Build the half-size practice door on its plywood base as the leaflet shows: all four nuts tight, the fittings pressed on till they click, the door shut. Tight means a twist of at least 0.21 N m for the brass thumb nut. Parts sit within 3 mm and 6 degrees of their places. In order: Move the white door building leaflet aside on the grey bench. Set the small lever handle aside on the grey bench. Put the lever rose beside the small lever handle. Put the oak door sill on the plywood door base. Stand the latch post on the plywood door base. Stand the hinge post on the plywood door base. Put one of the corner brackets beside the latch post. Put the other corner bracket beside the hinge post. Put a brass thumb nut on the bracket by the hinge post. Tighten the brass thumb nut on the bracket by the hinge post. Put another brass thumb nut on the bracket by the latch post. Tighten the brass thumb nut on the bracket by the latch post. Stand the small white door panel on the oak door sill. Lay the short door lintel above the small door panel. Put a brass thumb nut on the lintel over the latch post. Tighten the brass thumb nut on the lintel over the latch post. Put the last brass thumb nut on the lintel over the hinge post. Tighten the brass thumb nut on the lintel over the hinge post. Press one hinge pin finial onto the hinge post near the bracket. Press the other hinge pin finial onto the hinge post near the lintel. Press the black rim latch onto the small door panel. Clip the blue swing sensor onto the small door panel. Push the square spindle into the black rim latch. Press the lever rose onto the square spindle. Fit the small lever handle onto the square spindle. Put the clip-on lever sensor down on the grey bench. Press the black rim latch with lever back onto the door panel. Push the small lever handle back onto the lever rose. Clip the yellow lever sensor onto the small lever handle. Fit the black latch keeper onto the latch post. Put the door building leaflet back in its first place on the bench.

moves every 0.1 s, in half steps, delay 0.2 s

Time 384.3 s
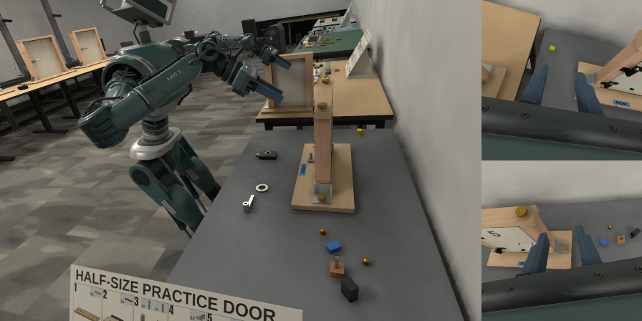C529 R522557440582557495494500400038e415549402 L546571592580557480475500403039e458539661

B506490545
B505491539
B504492532
B504494524
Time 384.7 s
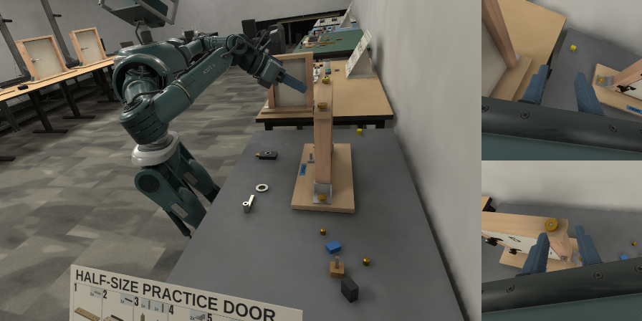C529 R538557453582557507509500400038e439549400 L538571607582557492490500400039e440539663

B503496516
B501498509
hold
hold
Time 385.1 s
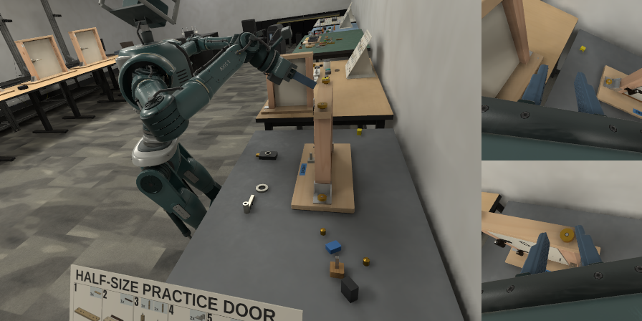C529 R544557460581557512515500401038e451549400 L534571614582557497497500400039e432539662

hold
hold
hold
hold
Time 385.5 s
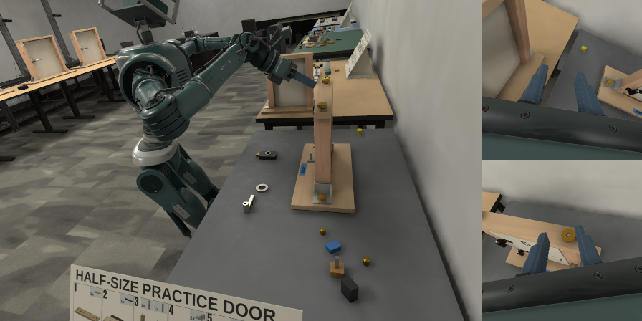C529 R544557460581557513515500401038e451549401 L534571614582557498497500400039e431539662

R507504489482494501500
R516506475464486502500
R521512468451480503500
R522520462445476504500
R520534454435472507500
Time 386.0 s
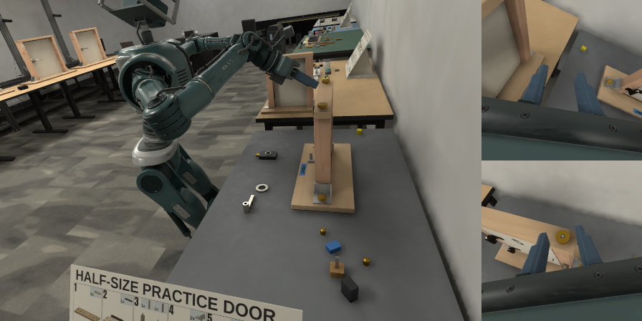C529 R546557458580559509520487403038e453549401 L534571614582557498497500400039e431539662

R517550449425466510505
R512570445418460514500
R506586441419456519500
R497594442422456521497
